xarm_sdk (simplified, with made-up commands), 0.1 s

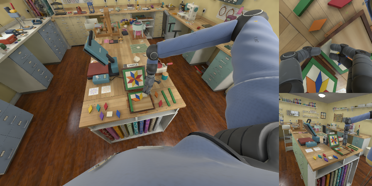R 627 -217 65, 0 0 -100, -74 68 0, 23, tips 0 -24 159, 15 22 160, -15 21 160. Base. Head -12 52. Camera 129 -23 721, 59 -13 -80, -22 -98 0
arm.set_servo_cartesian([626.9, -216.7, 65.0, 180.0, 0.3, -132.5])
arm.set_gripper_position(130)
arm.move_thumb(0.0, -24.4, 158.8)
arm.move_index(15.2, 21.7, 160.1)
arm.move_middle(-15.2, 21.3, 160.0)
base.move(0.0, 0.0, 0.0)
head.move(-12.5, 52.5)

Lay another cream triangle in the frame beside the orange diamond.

arm.set_servo_cartesian([602.9, -166.4, 61.2, 179.5, 0.0, -148.8])
arm.set_gripper_position(48)
arm.move_thumb(0.0, -21.2, 157.4)
arm.move_index(15.2, 19.7, 159.0)
arm.move_middle(-15.2, 19.6, 159.3)
base.move(0.0, 0.1, 0.0)
